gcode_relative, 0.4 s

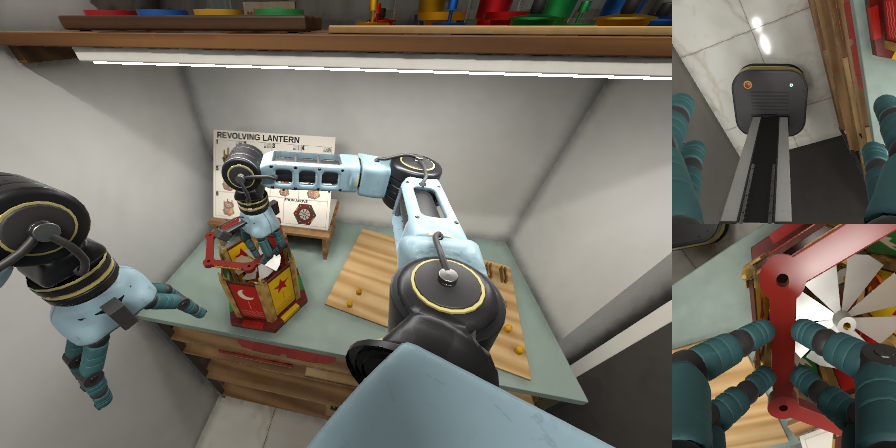R 443 -340 1040, 1 0 -100, 99 -15 1, 9, tips 18 -13 129, 19 12 129, -19 12 129, -19 -13 130. L 404 -80 1114, 0 0 -100, 0 -100 0, 112, tips 19 66 131, 19 -66 131, -19 -66 131, -19 66 131. Base. Head -60 39. Camera 98 -76 1458, 39 -67 -63, -86 -50 0

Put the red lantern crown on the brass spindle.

T1 G91 G1 X0.1 Y-0.3 Z-1.0 A-0.3 B-0.1 C0.0 S0.0
T2 G91 G1 X-0.6 Y-0.2 Z0.2
